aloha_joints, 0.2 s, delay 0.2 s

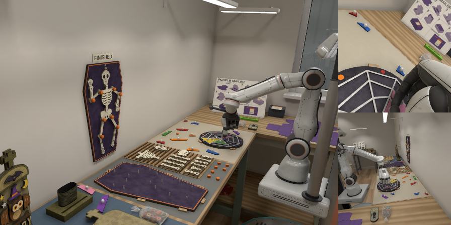R joints -9 -8 128 -62 71 82, 487 -58 22, 1 1 -100, 33 -94 0, 0, tips 24 57 153, 27 74 155, 9 63 93, -14 59 83, -31 58 75. Torso joints 306. Base. Camera -127 1537 641, 52 -81 -28, -83 -56 5
[-0.160, -0.143, 2.231, -1.086, 1.236, 1.435, 0.00, 0.024, 0.057, 0.153, 0.027, 0.074, 0.155, 0.009, 0.063, 0.093, -0.014, 0.059, 0.083, -0.031, 0.058, 0.075, 0.306, 0.000, 0.000, 0.000]

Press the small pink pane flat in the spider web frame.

[-0.164, -0.147, 2.228, -1.088, 1.247, 1.428, 0.00, 0.025, 0.060, 0.152, 0.027, 0.072, 0.154, 0.009, 0.064, 0.091, -0.014, 0.060, 0.082, -0.031, 0.058, 0.074, 0.306, 0.000, 0.000, 0.000]
